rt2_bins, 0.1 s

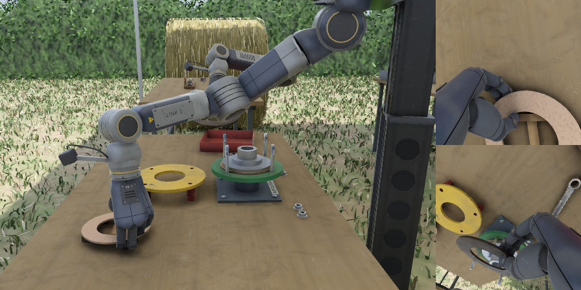R 435 -5 209, -32 93 -16, 6 -15 -99, 0, tips 15 40 124, 24 54 125, 8 53 125, -10 42 56, -22 42 51. L 487 506 21, 33 -35 -88, 60 -64 48, 14, tips 15 -35 122, 24 -65 124, 6 -62 123, -10 -41 61, -22 -40 55. Base. Camera 92 1125 424, 27 -92 -28, -96 -28 -1

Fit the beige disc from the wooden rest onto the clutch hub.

0 143 116 126 128 128 128 255 128 128 128 128 128 128 128 128 128 128 128 128 128 128 128 127 129 128 119 118 128 254 128 130 128 128 128 128 128 128 128 128 128 127 128 127 126 128 128 128
